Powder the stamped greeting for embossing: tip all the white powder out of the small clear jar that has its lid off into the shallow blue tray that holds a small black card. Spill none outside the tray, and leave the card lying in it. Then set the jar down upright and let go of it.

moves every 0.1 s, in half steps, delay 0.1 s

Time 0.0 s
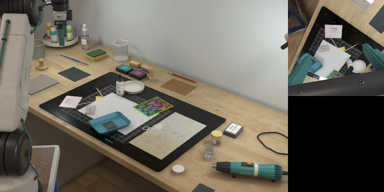C529 R424672669500600500493500600110

hold
R505500495498498500500
R515504486496494501500
R534508473492486502500
R553512458488478501500
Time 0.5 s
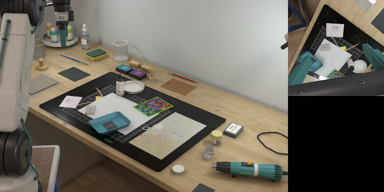C529 R426672666500600498489502599110

R572516441484470502500
R587520427478464503497
R596522422476462502500
R597524420476460502500
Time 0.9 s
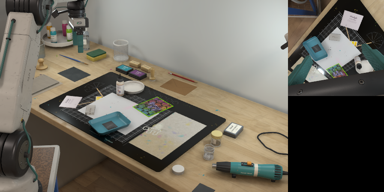C529 R446677651500598482462517591107

R599524419476460502500
R600526421476460502496
R600528421476458502500
R600528421474458502497
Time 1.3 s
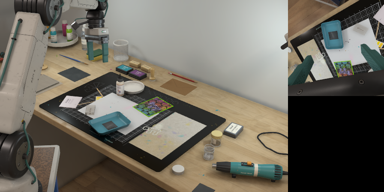C529 R468683633506594466436530570103

R600528423474458502500
R602528423473456501497
R602530423473456501500
R601532425474456502496
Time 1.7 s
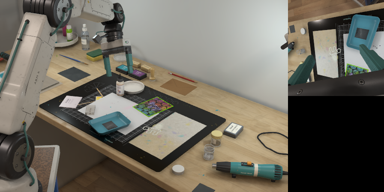C529 R488688617516587453418539543097

R601534427474454502500
R601534427473454501497
R602536429473452501500
R602538431472450503496
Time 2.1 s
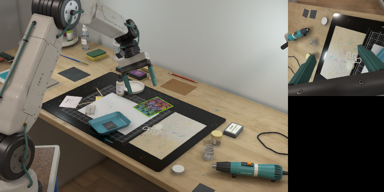C529 R510696601532577445409541504090

R600540431470450503500
R599542436469448502500
R598544438471446501500
R594548441469446502495
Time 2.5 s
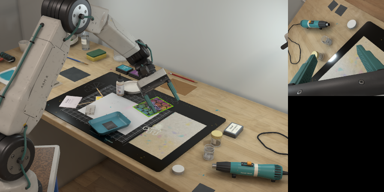C529 R533705586552565445415534461086

R588550449470446503500
R581550455470446503500
R573548461471448501500
R564550467474452502500
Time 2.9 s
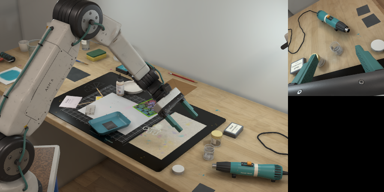C529 R552716574570555455438518424081

R550544477478458503500
R537536484482466502500
R525526492486474501500
R515516494492484500500
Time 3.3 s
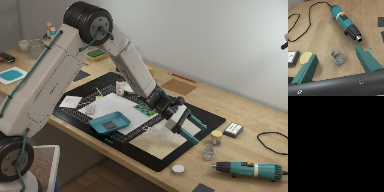C529 R562725569581551470464502407081

R508508498496492499500
hold
hold
R500500500
R502508500
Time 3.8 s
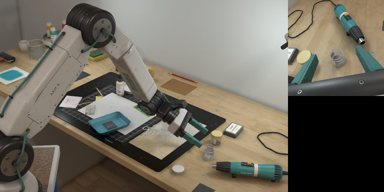C529 R563727569582550472467500405081

R508518500500500500495
R516534498
R522548497502500500484
R528550495
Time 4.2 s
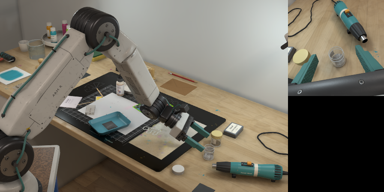C529 R567734568582550472467500406081

R528542495500500500477
R521532495
R516520496
R507508496
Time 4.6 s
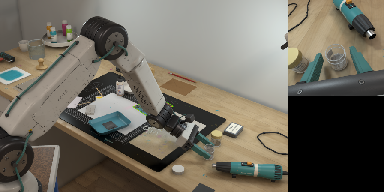C529 R571741567582550472467500406058

hold
hold
R500500500500500500474
hold
hold
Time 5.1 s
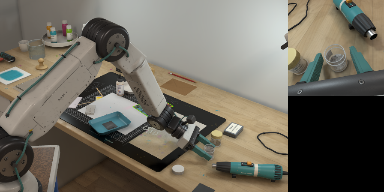C529 R572742567582550472467500406058

hold
hold
hold
R500500500500500500494
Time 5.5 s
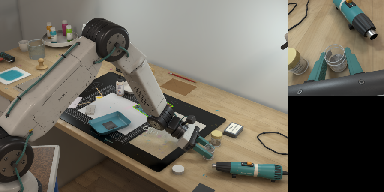C529 R572742567582550472467500406037

hold
hold
R498488500
R495472503
R479454514502500500500
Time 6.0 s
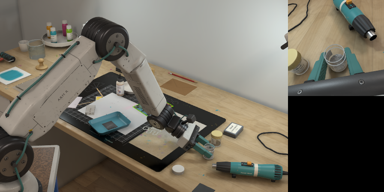C529 R572740567582550472467500406037

R459444525504502499500
R436444541510506498500
R416454552517512494500
R406468559523514492500
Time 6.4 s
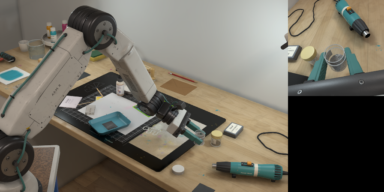C529 R560728574582550472464507407037

R404480559525514492500
R402488562527516491500
R402494562527518493500
R402500562529520493500
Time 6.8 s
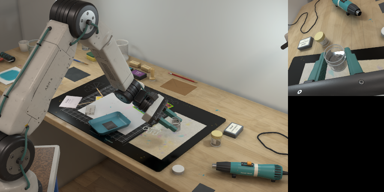C529 R539724588582550472455527415037

R400502562532520490500
R402506562534520489500
R404508559534522489500
R404510559536524489500
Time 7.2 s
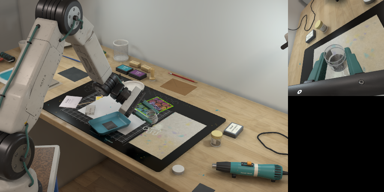C529 R517725602582551472446550433037

R404512561540524488500
R409514558540524488500
R420514551538524488500
R436510539532520490500
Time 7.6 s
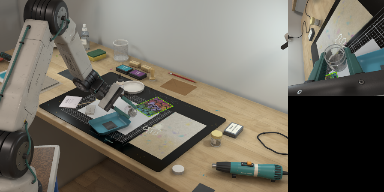C529 R494728616581551472442574466037

R452508529525516492500
R470506520517510494500
R484504510510506498500
R493502504506502499500
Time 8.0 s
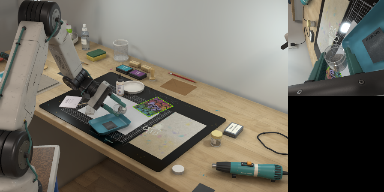C529 R486729620581551472443580481037

R499500502502500500500
R500500500
hold
hold
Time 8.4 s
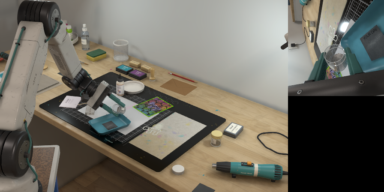C529 R486729621581551473443581483037

hold
hold
R500500500506504499500
R501500498512508497500
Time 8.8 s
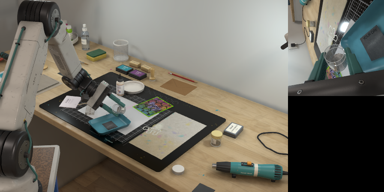C529 R486729621581551473444581485037

R502502493521514495500
R503502489533520492500
R505500486542526487500
R504498484547532482500
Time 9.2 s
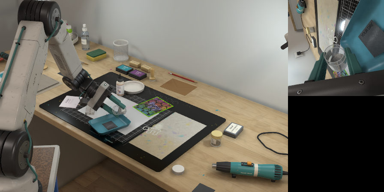C529 R487730619581553473449585513037

R503498487548532478500
R499496490547530474500
R498498492543526475500
R496500493539524476500
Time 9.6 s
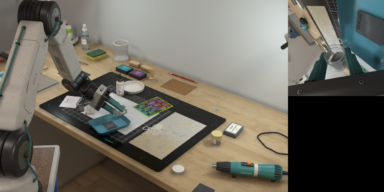C529 R487729616583548472469582549037

R496502493534520479500
R497502495531516482500
R497500497529516482500
R497498497526514481500
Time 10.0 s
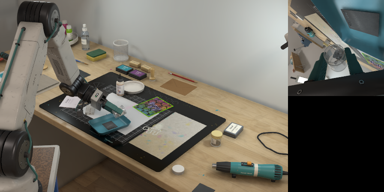C529 R486730615586541471492567574037

R497498497523512484500
R495498495523510484500
R495496497523510484500
R495494497521510484500
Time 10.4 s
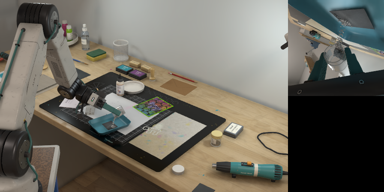C529 R485729614589535470507553585037

R495490497519508485500
R496486499518508483500
R498480499518508481500
R498476499517506479500
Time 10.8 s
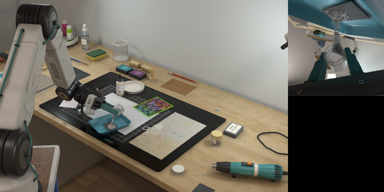C529 R484726614591528469519538590037

R496474499517504477500
R494470500512504474500
R494462500507504469500
R492456500502502468500
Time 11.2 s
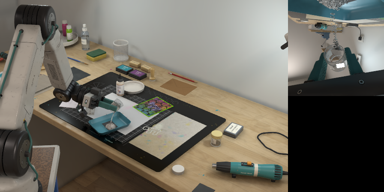C529 R483720614594515469527526593037

R494462500499500473500
R496472499498500482500
R498486499498500490500
hold
